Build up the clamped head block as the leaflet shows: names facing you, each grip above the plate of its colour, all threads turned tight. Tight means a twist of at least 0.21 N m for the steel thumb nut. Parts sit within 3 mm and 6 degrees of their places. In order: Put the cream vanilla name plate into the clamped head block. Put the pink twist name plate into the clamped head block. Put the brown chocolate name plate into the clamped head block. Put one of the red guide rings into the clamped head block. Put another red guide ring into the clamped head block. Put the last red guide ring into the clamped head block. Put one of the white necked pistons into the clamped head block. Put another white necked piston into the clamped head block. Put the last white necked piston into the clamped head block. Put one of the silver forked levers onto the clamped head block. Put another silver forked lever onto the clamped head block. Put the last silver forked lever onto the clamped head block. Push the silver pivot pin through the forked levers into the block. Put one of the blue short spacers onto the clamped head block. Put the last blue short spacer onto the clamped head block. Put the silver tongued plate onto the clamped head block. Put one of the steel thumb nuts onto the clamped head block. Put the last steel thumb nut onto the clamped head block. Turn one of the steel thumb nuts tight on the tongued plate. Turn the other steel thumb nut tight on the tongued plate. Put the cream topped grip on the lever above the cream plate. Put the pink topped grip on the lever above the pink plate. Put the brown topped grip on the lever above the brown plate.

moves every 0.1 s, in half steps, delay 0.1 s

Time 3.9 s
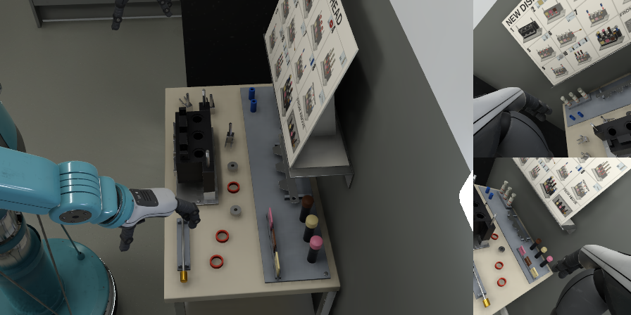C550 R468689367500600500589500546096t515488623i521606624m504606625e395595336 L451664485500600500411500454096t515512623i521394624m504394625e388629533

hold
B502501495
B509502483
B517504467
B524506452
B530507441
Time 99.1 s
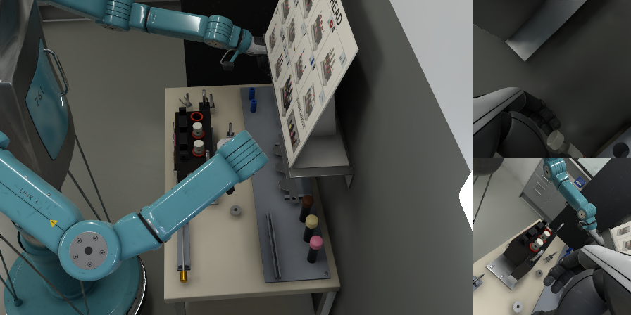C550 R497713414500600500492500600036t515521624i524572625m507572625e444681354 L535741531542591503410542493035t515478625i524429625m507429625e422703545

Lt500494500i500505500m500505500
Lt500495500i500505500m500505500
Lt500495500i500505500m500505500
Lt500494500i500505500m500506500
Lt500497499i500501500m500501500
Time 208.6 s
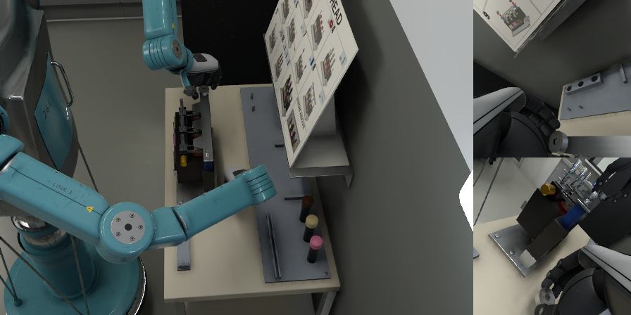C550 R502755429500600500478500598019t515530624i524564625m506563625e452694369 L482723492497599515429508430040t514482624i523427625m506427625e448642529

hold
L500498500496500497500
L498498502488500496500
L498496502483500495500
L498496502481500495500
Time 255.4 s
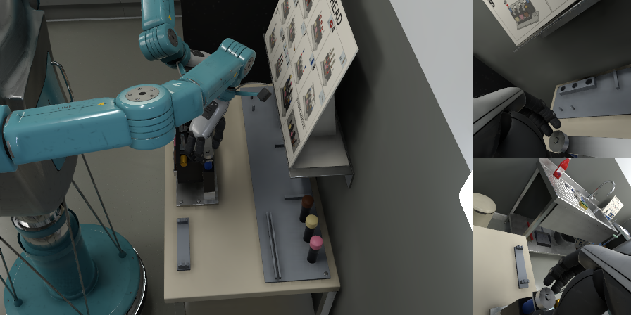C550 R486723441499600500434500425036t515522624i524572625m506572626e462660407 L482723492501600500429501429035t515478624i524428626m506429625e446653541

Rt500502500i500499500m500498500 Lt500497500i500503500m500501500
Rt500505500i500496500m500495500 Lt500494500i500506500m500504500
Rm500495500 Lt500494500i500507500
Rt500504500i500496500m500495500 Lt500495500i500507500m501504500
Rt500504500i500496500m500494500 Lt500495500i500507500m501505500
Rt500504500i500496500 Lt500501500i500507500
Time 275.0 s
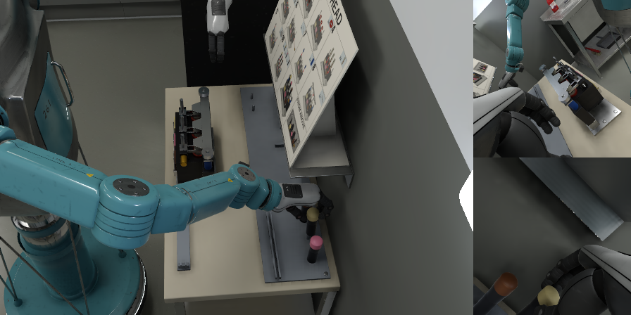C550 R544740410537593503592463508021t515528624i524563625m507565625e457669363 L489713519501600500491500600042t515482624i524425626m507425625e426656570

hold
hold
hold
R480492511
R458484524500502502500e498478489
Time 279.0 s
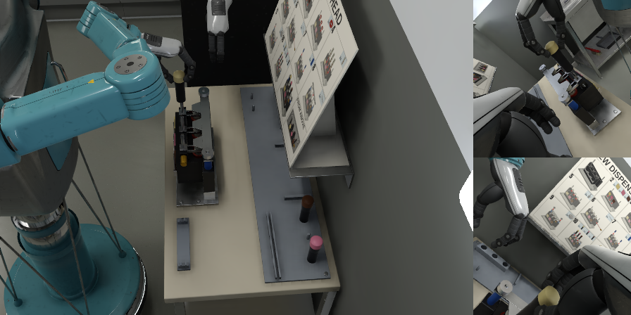C550 R468702481529596499596471499021t515528624i523563625m506564625e459650416 L489713519501600500491500600042t515482624i524425626m507425625e425656570

hold
R500500500
hold
R500508500
R500526500
R500538500e506546499
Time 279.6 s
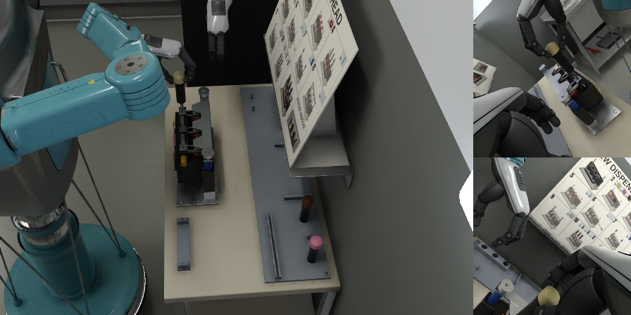C550 R468704481529596499596471499021t515528624i523563625m506564625e459651416 L489713519501600500491500600042t515482624i524425626m507425625e426656570

R500542500e507558497
R500536500e505550495
R500522500e500534500
R500512500e500522498
hold
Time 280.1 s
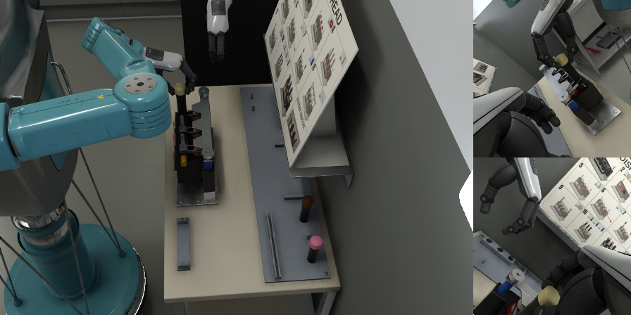C550 R468712481529596499596471499020t515528624i523563625m506564625e460662416 L489713519501600500491500600042t515482624i524425626m507425625e425656570

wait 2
Rt501511497i500496499m500495498
Rt499500500i500499500m500499500
Rt500499500i500501500m500501500
Rt500499500i500502500m500502500
Rt500499500i500503500m500503500
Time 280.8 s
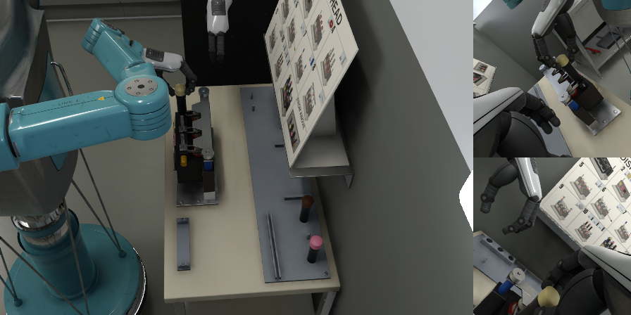C550 R468713481529596499596471499024t515526625i524564625m506565625e460663416 L489713519501600500491500600042t515482624i524425626m507425625e426656570

Rt500498500i500503500m500503500
Rt500492500i500509500m500508500
Rt500492500i500510500m500509500
hold
hold
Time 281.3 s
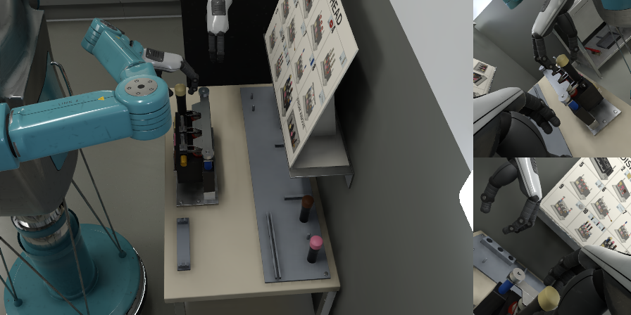C550 R468713481529596499596471499040t515519625i524574625m506574625e460663416 L489713519501600500491500600042t515482624i524425626m507425625e426656570

hold
hold
R500486500
R500462500
R499458478
R497476441e515478446
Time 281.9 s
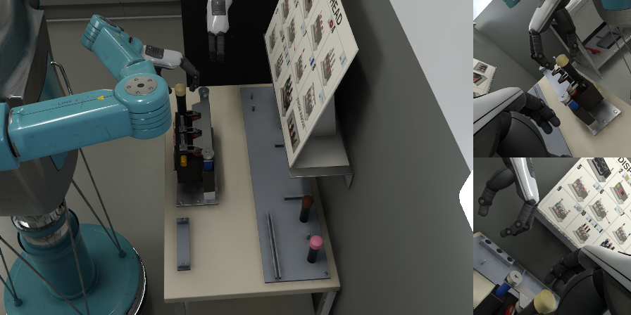C550 R468709481529596499596471499044t515517625i524576625m506576625e460662415 L489713519500600500491500600042t515482624i524425626m507425625e426656570

R500498409500498498500e516464422
R500516397e509442418
R499526392500498498500e501438419
R499528391e498468411
R509530392498498500500e499506392
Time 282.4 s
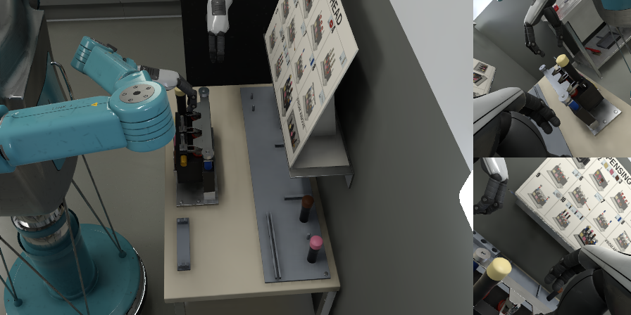C550 R468709458531595501595469500044t515517625i524576625m506576625e462650397 L489713519501600500491500600042t515482624i524425626m507425625e425656570

R524532399e492514385
R543532406498498498500e480506385
R561530419e470500392
R576532429500498498500e465504403
R587532439e466508422
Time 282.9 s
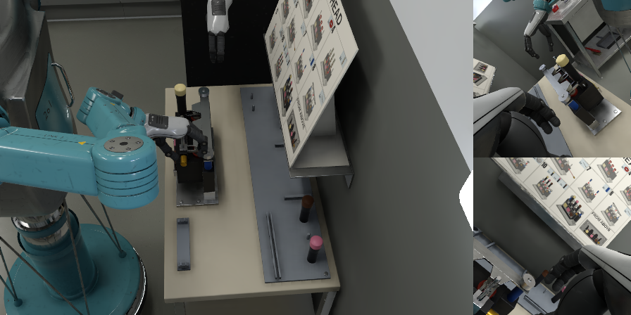C550 R477717432532595501595468502044t515517625i524576625m506576625e459651367 L489713519501600500491500600042t515482624i524425626m507425625e425656570

R592530446500498498500e470508436
R593528450e472520445
R595528448501498496500e475530454
R595530448501498496500
R595530448501498496500
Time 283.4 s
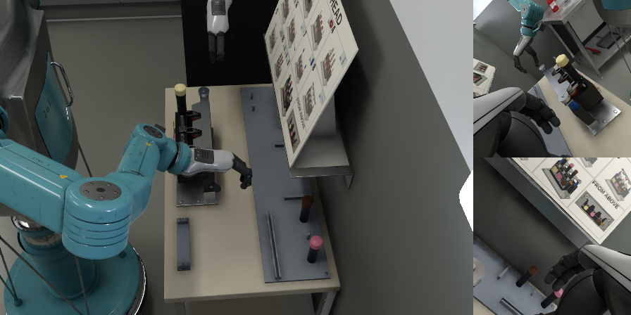C550 R501725417534594502594466504044t515517625i524576625m506576625e451656351 L489713519501600500491500600042t515482624i524425626m507425625e425656570

R595528450
R595530450500498498500
R595530450501498496500
R593530452501498496500
R590532455
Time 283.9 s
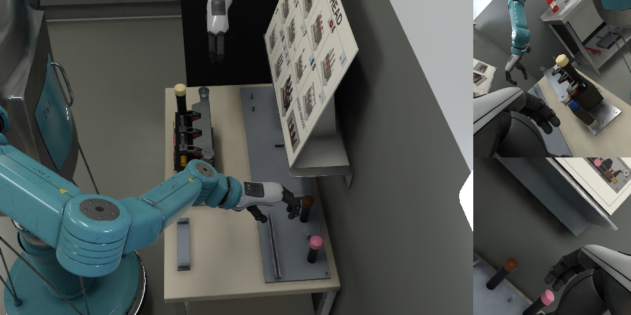C550 R526734403536593502593464506044t515517625i524576625m506576625e449662348 L489713519501600500491500600042t515482624i524425626m507425625e425656570

R576536467502498498500
R553546484
R533546497500500498500
R520540503
R512526504
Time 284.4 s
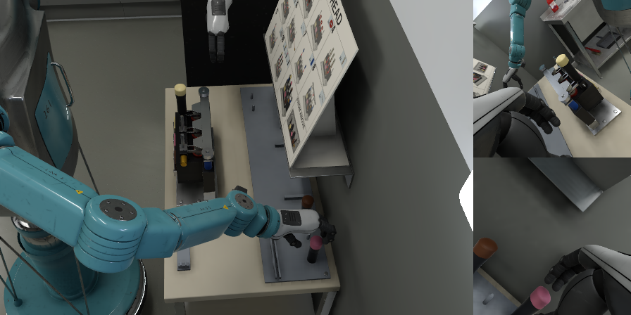C550 R543744395536593503593464507044t515517625i524576625m506576625e453671355 L489713519501600500491500600042t515482624i524425626m507425625e425656570

hold
R502502502
hold
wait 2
R502498502
R505496505500500498500
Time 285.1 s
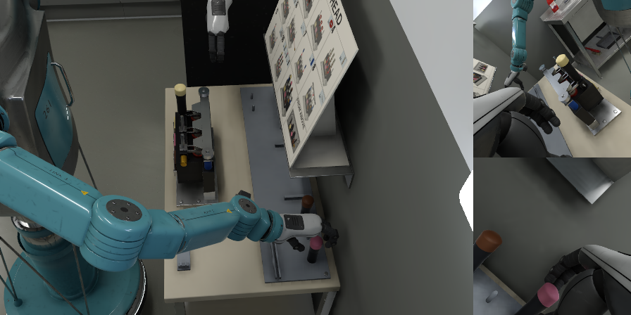C550 R545748396537593503593463507044t515517625i524576625m506576625e454674357 L489713519501600500491500600042t515482624i524425626m507425625e426656570

hold
hold
hold
Rt501507500i500495500m500495500
hold
R498500498m500495500
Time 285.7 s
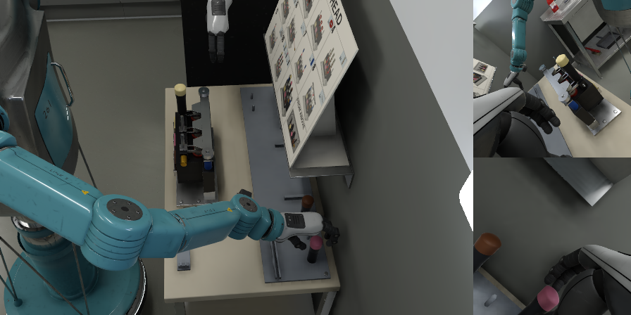C550 R545747397538593503592462507039t515520625i524574625m506574625e454674357 L489713519501600500491500600042t515482624i524425626m507425625e426656570

Rt500505500i500496500m500495500
Rt500505500i500496500m500495500
Ri500496500m501495500
Rt500505500i500496500m501495500
Rt499500500i500495500m500499500
Rt500505499i500499500m500498499
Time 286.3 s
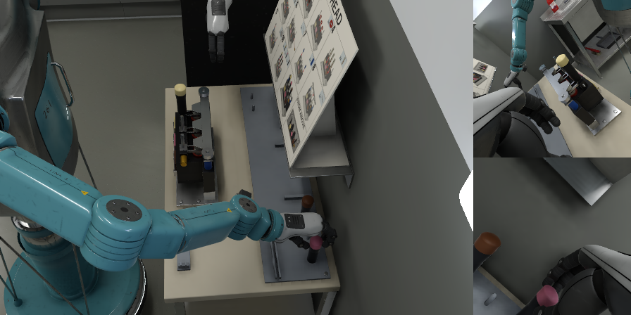C550 R545747396538593503592462507026t516527625i524568625m506567626e454674357 L489713519501600500491500600042t515482624i524425626m507425625e426656570

Rt501513497i499496499m499495498
Rt502520494i499494498m500491497
Rt502520493i499492497m499491496
R500498500t502520493i499490497m500489496
R502492500
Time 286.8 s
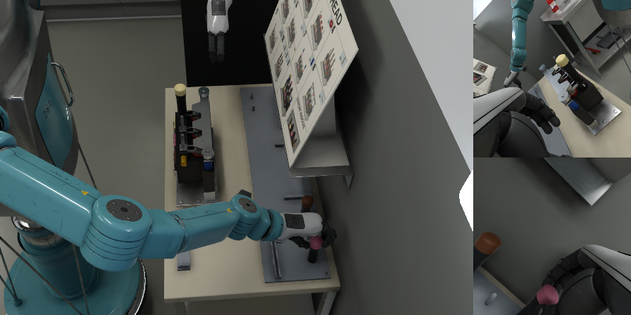C550 R545747396538593503592462507022t516530624i524567625m506566625e454674357 L489713519501600500491500600042t515482624i524425626m507425625e426656570

R502482500
R500476500
R500474500
R500474500e501476496
R500480498
